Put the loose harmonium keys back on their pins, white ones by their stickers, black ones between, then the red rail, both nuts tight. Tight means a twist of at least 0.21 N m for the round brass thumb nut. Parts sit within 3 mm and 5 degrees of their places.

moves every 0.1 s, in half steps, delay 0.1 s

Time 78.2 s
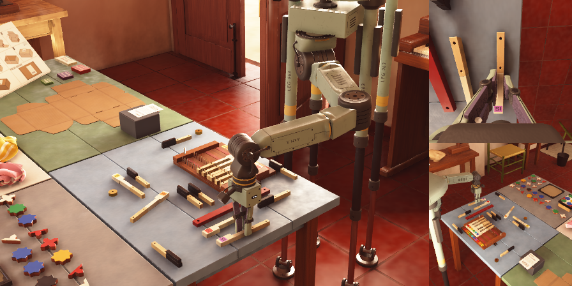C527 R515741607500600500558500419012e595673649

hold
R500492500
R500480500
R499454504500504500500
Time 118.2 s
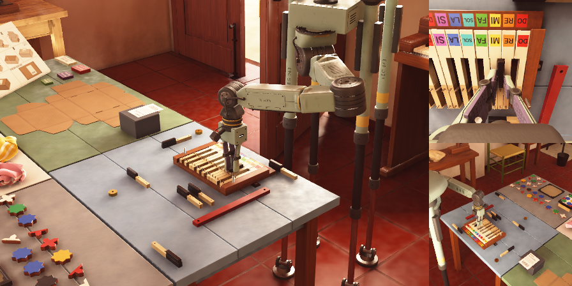C527 R509736687500600500563500422014e590662648

R500480498500498500500
R493476493500488500500
R482478486500476500510
R467486474500454500500
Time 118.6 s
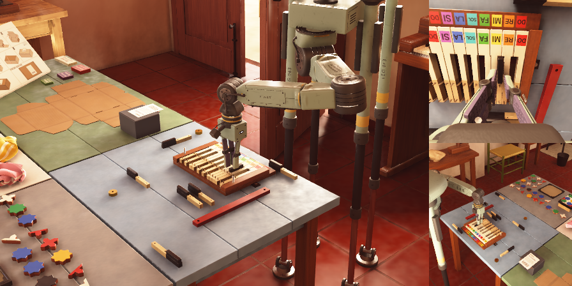C527 R509732687500600500565500424014e590661648

R455496463500432500500
R444500452500414500500
R437500447500406500500
R433500446500400500500
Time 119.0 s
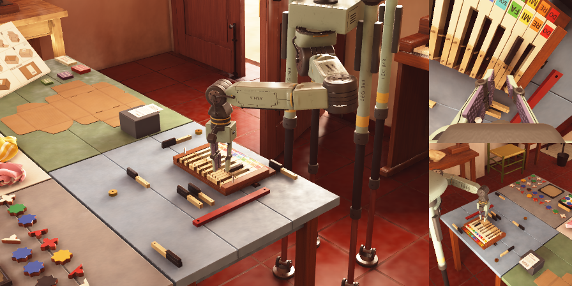C527 R498731678500600500594500467024e584660647

R433500446498400500500e452508500
R437500449498406500500
R444500452498414502500
R457504463498434502500
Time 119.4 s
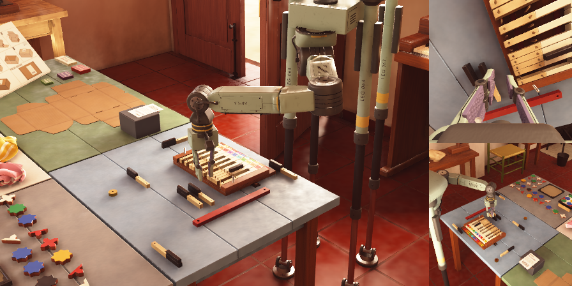C527 R485731667501600500594499535024e574661647

R471506473498454502500
R484508488498476500500
R493506495
R498504498500498500500
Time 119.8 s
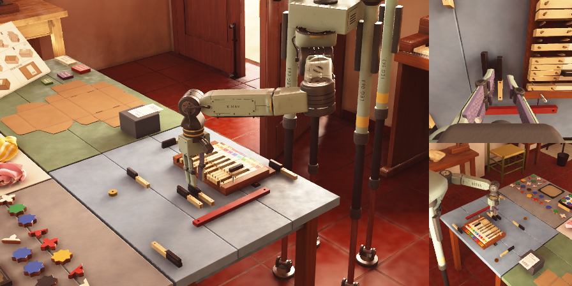C527 R480732663501600500579500561024e568662648

hold
hold
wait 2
R500502500
R500506502
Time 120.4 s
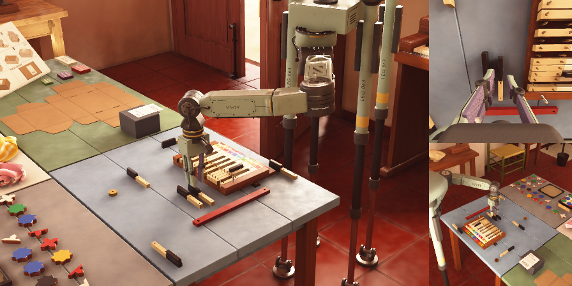C527 R479732662500600500579500561024e568662648

R500516502
R500524502
R500528502
R500526502
